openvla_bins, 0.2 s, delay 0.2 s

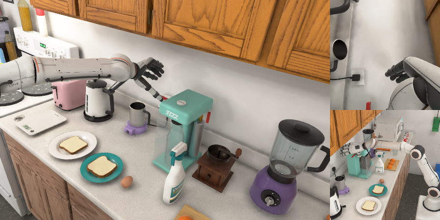R -32 -111 1066, 67 46 58, -15 -68 72, 136, tips 26 -16 175, 30 149 177, 6 149 178, -18 150 173, -40 147 146. Camera 779, 9 -86 -50

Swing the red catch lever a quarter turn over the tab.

134 120 148 128 128 128 255 127 128 128 128 128 128 128 128 128 128 128 128 128 128 128
